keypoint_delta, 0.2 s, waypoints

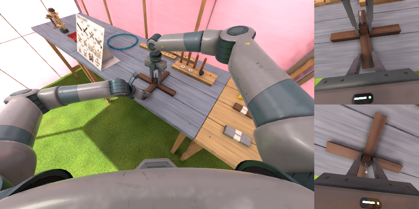R -9 543 564, 0 100 0, 89 0 -45, 43. L -77 561 469, 37 77 52, 82 0 -58, 40. Base. Camera 583, 0 83 56, 100 0 0

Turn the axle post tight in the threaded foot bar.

R499500499495499463506499541 L500500500492500506509500494 B500500500
